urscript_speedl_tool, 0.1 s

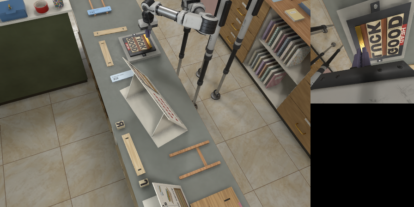R -3 1125 1229, 0 100 1, -93 0 -36, 3. Base. Camera 1212, 3 84 53, 100 -4 0

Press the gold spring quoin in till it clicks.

speedl(in_tool([-0.007, 0.002, -0.128, 0.00, 0.00, 0.00]), a=5)
rq_move(155)
set_base([0.000, 0.000, 0.00])
